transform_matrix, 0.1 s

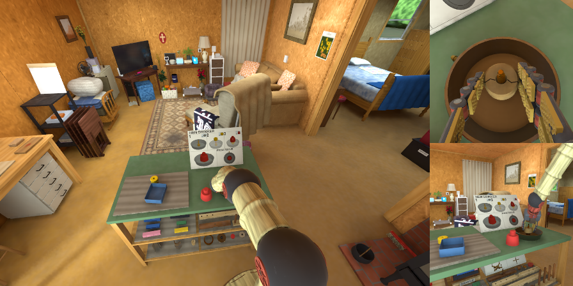R 678 -255 63, 42 -53 -74, -79 -61 0, 52. Camera 56 153 1007, 70 -34 -63, -43 -90 0
matrix: 0.451 -0.790 0.416 0.678 -0.582 -0.613 -0.534 -0.255 0.677 -0.002 -0.736 0.063; gripper: 0.052

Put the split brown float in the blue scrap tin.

matrix: 0.451 -0.790 0.416 0.679 -0.583 -0.614 -0.533 -0.255 0.676 -0.002 -0.737 0.064; gripper: 0.043
